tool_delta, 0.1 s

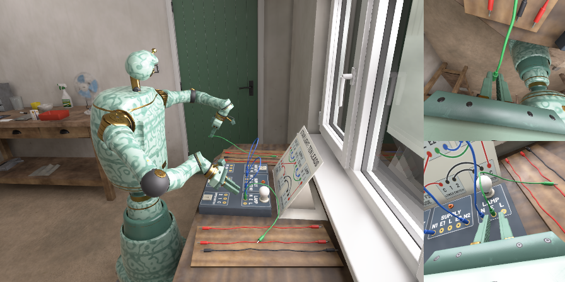R 65 620 961, 77 63 -15, -23 6 -97, 19. L -39 563 1513, -47 88 10, -21 0 -98, 10. Base. Camera 717, -2 37 93, 100 7 0

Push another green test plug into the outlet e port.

R508523473488495543506 L446503519500500499490 B500500500
